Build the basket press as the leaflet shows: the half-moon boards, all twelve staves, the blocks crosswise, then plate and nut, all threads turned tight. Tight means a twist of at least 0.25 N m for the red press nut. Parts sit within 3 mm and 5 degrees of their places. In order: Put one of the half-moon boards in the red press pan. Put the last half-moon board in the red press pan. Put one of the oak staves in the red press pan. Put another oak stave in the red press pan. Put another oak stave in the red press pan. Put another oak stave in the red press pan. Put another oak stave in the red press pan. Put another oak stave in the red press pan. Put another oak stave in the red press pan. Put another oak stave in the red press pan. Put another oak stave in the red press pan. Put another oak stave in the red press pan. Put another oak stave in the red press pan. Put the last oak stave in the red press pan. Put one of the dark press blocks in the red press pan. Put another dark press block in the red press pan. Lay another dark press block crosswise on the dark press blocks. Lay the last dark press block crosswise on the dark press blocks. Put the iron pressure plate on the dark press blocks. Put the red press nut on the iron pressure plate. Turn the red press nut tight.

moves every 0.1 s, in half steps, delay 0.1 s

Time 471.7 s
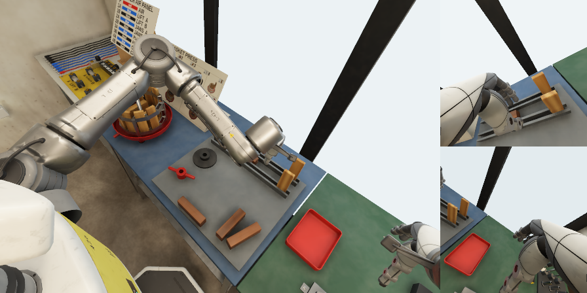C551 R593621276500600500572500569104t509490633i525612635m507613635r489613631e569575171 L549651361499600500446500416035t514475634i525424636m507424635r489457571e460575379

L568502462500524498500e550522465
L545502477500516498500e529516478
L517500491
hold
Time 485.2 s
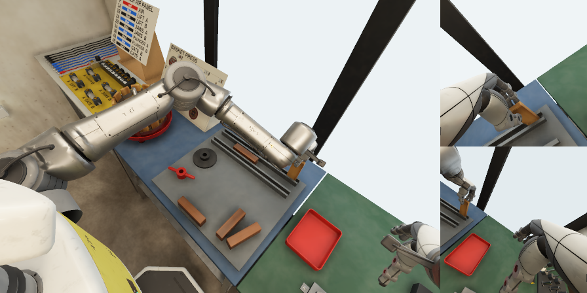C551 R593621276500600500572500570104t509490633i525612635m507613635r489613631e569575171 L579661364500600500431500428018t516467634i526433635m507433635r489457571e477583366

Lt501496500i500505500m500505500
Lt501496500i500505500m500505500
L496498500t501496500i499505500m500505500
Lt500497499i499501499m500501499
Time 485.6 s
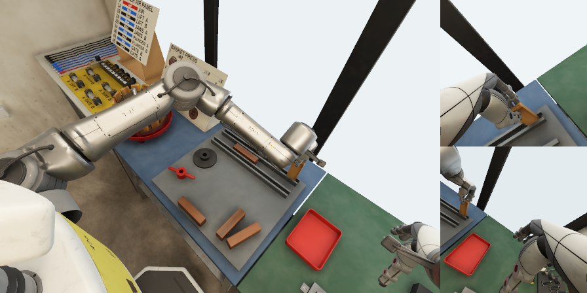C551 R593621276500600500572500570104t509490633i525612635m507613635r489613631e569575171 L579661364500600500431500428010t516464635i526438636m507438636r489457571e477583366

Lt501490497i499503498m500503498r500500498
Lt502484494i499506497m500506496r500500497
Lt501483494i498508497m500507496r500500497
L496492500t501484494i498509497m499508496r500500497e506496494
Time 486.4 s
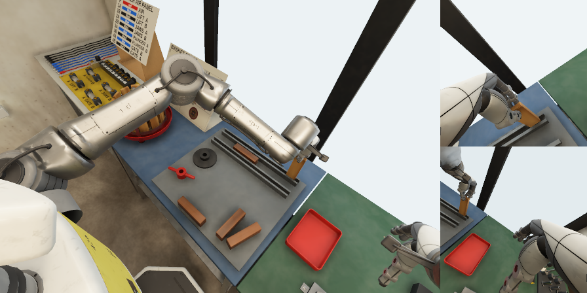C551 R594621276500600500572500570104t509490633i525612635m507613635r489613631e569575171 L579654365500600500431500428007t517462634i525438635m506439635r489457565e476579366

L427438545500506500500t501484495r500499497e431454548
L407462556498508500500t501484494e412464560
L398474561498510500500t501484494r500499498e406474560
L398478563500510500500t501484494e401478554
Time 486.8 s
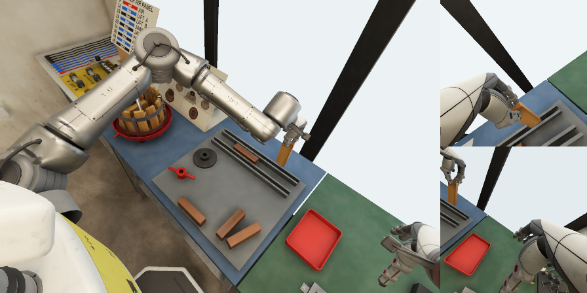C551 R593621276500600500572500570104t509490633i525612635m507613635r489613631e569575171 L566643372501600500428501431007t517462634i525438635m506439635r489455562e461568375

L398478561500510502500t500484495r500498499e401480546
L398476561500510502500t500485495e398484540
L397476559498510502500t500485495e396486535
L398480561498510502500t500484495e395488527
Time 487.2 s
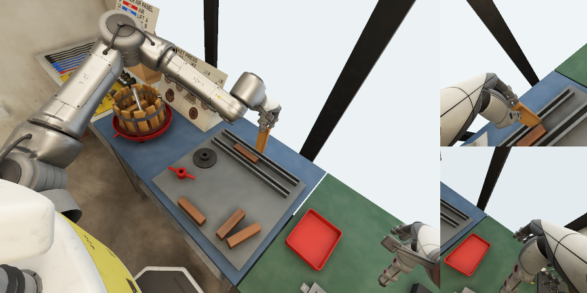C551 R593621276500600500572500570104t509490633i525612635m507613635r489613631e569575171 L543638387501600501422501437007t517462634i525438635m506439635r489453560e439563386

L398478563500510502500t500484495e397486518
L398478561500510500500t500484495e397490512
L400476560500510500500t500484494i499508497
L400478560498510502500t500484494
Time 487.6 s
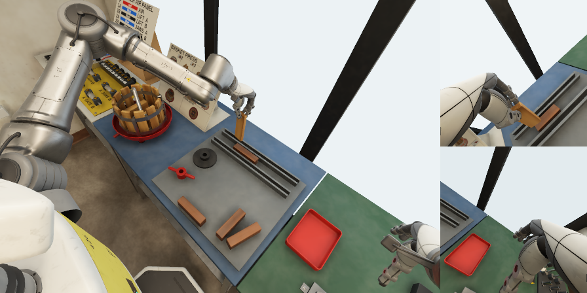C551 R593621276500600500572500570104t509490633i525612635m507613635r489613631e569575171 L524634398501600500418501442007t516462634i525439635m506439635r489453560e416560390

L400478560498508502500t500484494
L399478558500508500500t500484495e407494490
L399478558500510500500t500484495e413494485
L399476558500510502500t500484495e419498483
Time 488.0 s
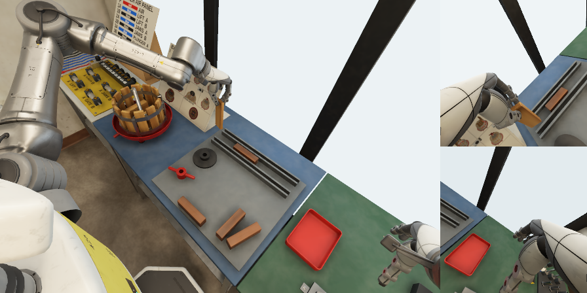C551 R593621276500600500572500570104t509490633i525612635m507613635r489613631e569575171 L501629412501600500414501449007t516462634i526439635m506439635r489453560e394560390

L399476558500510502500t500484494e425502481
L401476558500510500500t500484494e433504480
L401476558500510500500t500484494e437506480
L401476558500508502500t500484495e445506479
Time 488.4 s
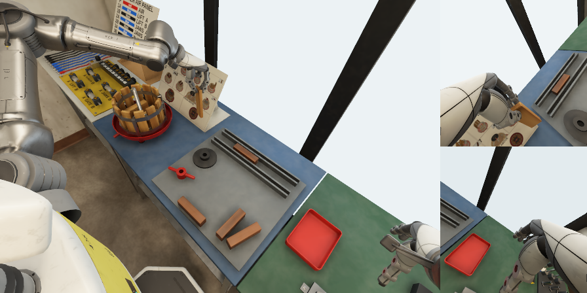C551 R593621276500600500572500570104t509490633i525612635m507613635r489613631e569575171 L480624425501600500410501455007t517462634i526439635m506439635r489453560e376560385

L401478558500508502500t499484495
L401476558500510502500t499484495
L401476558500510502500t499484495
L399478556500510502500t499484494
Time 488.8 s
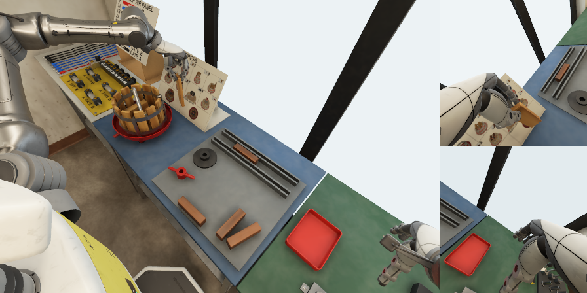C551 R593621276500600500572500570104t509490633i525612635m507613635r489613631e569575171 L462620436501600500408501461007t516462634i526439635m506439635r489453560e363562381

L399482556500510500500t499484494
L403486556500510500500t499484494
L419496547500508502500t499484495
L440504536502506502500t499484495
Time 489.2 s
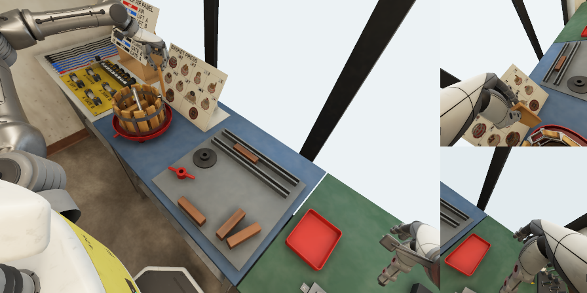C551 R593621276500600500572500570104t509490633i525612635m507613635r489613631e569575171 L442617448501600499406501467007t517462634i526439635m506439635r489453560e357564378

L467504518t499484495
Lt499484494
Lt499484494
Lt499484494
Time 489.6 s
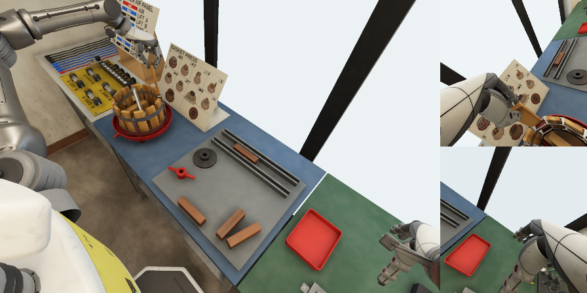C551 R593621276500600500572500570104t509490633i525612635m507613635r489613631e569576171 L433618453501600500405501470007t516462634i526439635m506439635r489453560e356565378

L500498498t499484495
Lt499484495
L502512498t499484495i498507498e508494503
L504536494500502500500t499484494
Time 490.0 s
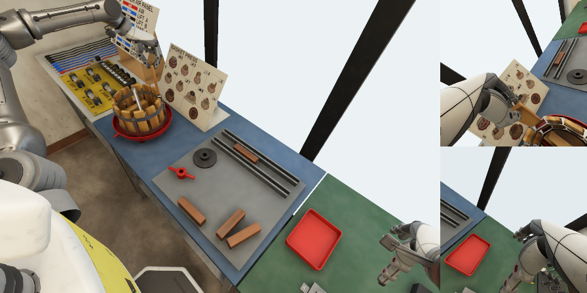C551 R593621276500600500572500570104t509490633i525612635m507613635r489613631e569575171 L433618453501600500405501470007t516462634i526439635m506439635r489453560e357565378

L506550494t499484494
L502552496t499485494i499508497
L500552498t498485495
L498562496t498485495
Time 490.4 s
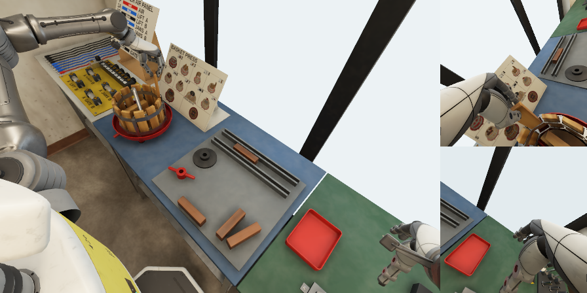C551 R593621276500600500572500570104t509490633i525612635m507613635r489613631e569575171 L434628453501600500404501471007t517462634i526438635m506439635r489453560e357566379

L498578496t498485495
L500580498t498484495
L500572498t498484495
L498556498t498484495
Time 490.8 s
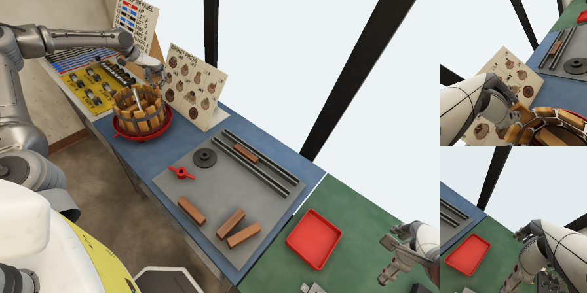C551 R593621276500600500572500570104t509490633i525612635m507613635r489613631e569575171 L434645453501600500404500471007t516462634i526439635m506439635r489453560e359569380

L498544496t498484494e517504511
L498536496t498484494
L500522498t498484494
L500512496t498484495
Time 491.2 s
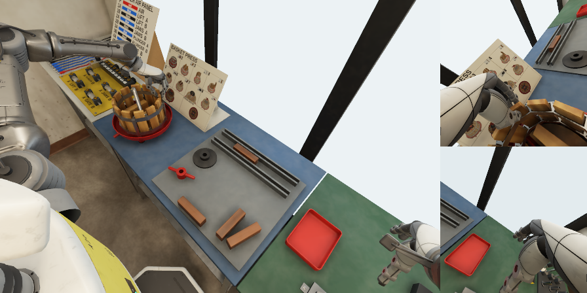C551 R593621276500600500572500570104t509490633i525612635m507613635r489613631e569575171 L434654453501600500404501471007t516462634i526439635m506439635r489453560e361570382

L500500498t498484495
Lt498484495
Lt498484494
Lt498484494
Lt498484494
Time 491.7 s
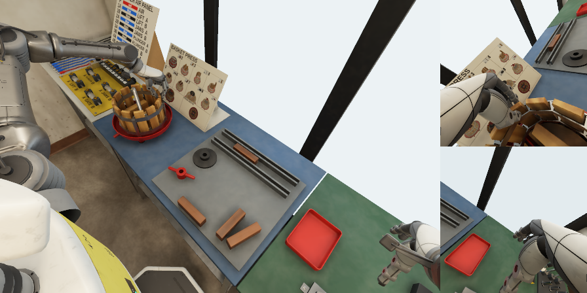C551 R593621276500600500572500570104t509490633i525612635m507613635r489613631e569575171 L434655453501600500404501471007t516462634i526439635m506439635r489453560e362571383

L502496494t498484495
Lt498484495
Lt498484495
Lt498484494
Lt498484494
Lt498484494
Lt498484494e500508502
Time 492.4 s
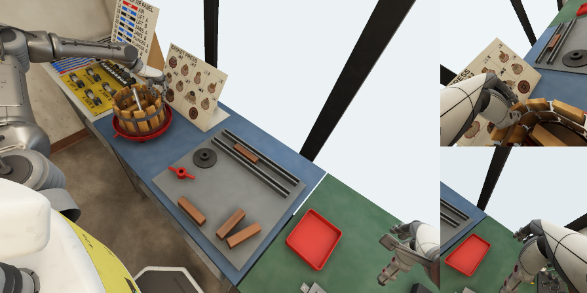C551 R593621276500600500572500570104t509490633i525612635m507613635r489613631e569575171 L434655453501600500404501471007t516462634i526439635m506439635r489453560e361570383

Lt498484495e496516502
Lt498484495e492522502
Lt498484495e492522502
Lt498484494e494520502
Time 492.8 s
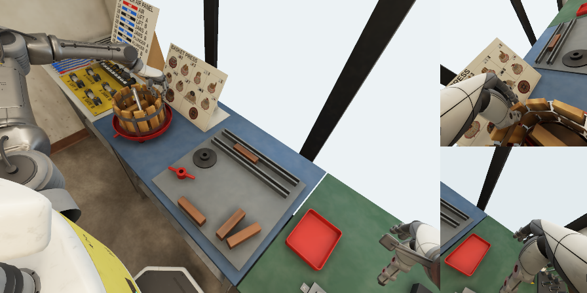C551 R593621276500600500572500570104t509490633i525612635m507613635r489613631e569575171 L434655453501600500404501471007t516462634i526439635m506439635r489453560e360573383

Lt498484494e494522502
Lt498484494e494522502
Lt497484495e494522502
Lt497484495
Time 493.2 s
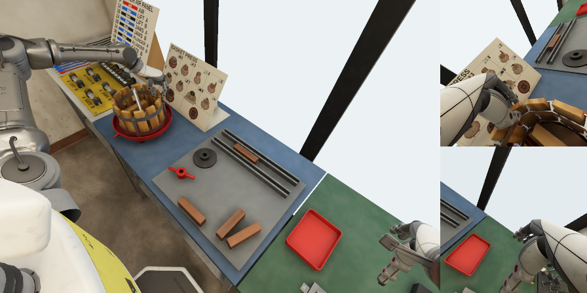C551 R593621276500600500572500570104t509490633i525612635m507613635r489613631e569575171 L434655453501600500404501471007t516462634i526439635m506439635r489453560e358577382

Lt497484495
Lt497484494
Lt497484494
Lt497484494
Lt498487496i498506498m500506497
Lt499494498i499502499m500503499
Lt500501500i501500500m499500500
L502494496i501499500m500499500
